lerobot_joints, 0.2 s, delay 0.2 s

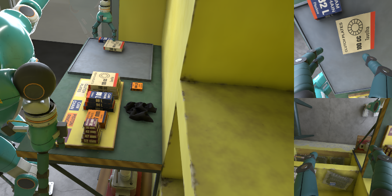R joints 130 127 -90 110 105 -102 -79, 340 -523 164, 0 0 -100, 0 100 0, 126, tips 0 -75 146, 12 74 147, -12 74 147. L joints 89 110 -62 104 -74 85 -7, 434 473 94, 0 -1 -100, 90 -44 0, 99, tips 0 59 146, 12 -57 147, -12 -57 147. Torso joints 378. Base. Camera 480 -931 654, 14 81 -57, 99 -11 9
{"right_j1.pos": 130.5, "right_j2.pos": 127.3, "right_j3.pos": -90.2, "right_j4.pos": 109.6, "right_j5.pos": 105.2, "right_j6.pos": -102.0, "right_j7.pos": -79.2, "right_grip.pos": 100, "right_thumb_x.pos": 0.0, "right_thumb_y.pos": -74.9, "right_thumb_z.pos": 145.6, "right_index_x.pos": 11.5, "right_index_y.pos": 73.7, "right_index_z.pos": 146.7, "right_middle_x.pos": -11.5, "right_middle_y.pos": 73.7, "right_middle_z.pos": 146.7, "left_j1.pos": 89.2, "left_j2.pos": 110.5, "left_j3.pos": -62.4, "left_j4.pos": 104.4, "left_j5.pos": -73.5, "left_j6.pos": 85.2, "left_j7.pos": -7.3, "left_grip.pos": 79, "left_thumb_x.pos": 0.0, "left_thumb_y.pos": 58.7, "left_thumb_z.pos": 145.7, "left_index_x.pos": 11.5, "left_index_y.pos": -57.4, "left_index_z.pos": 146.8, "left_middle_x.pos": -11.5, "left_middle_y.pos": -57.4, "left_middle_z.pos": 146.5, "t1.pos": 377.6, "forward.pos": 0.0, "left.pos": 0.0, "turn_left.pos": 0.0}

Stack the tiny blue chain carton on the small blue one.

{"right_j1.pos": 130.5, "right_j2.pos": 127.2, "right_j3.pos": -90.2, "right_j4.pos": 109.6, "right_j5.pos": 105.2, "right_j6.pos": -102.1, "right_j7.pos": -79.1, "right_grip.pos": 100, "right_thumb_x.pos": 0.0, "right_thumb_y.pos": -74.9, "right_thumb_z.pos": 145.6, "right_index_x.pos": 11.5, "right_index_y.pos": 73.6, "right_index_z.pos": 146.8, "right_middle_x.pos": -11.5, "right_middle_y.pos": 73.6, "right_middle_z.pos": 146.8, "left_j1.pos": 84.0, "left_j2.pos": 111.3, "left_j3.pos": -64.8, "left_j4.pos": 88.7, "left_j5.pos": -72.2, "left_j6.pos": 82.8, "left_j7.pos": -13.4, "left_grip.pos": 79, "left_thumb_x.pos": 0.0, "left_thumb_y.pos": 58.9, "left_thumb_z.pos": 145.6, "left_index_x.pos": 11.5, "left_index_y.pos": -57.8, "left_index_z.pos": 146.8, "left_middle_x.pos": -11.5, "left_middle_y.pos": -57.8, "left_middle_z.pos": 146.5, "t1.pos": 377.5, "forward.pos": 0.1, "left.pos": 0.2, "turn_left.pos": 0.0}
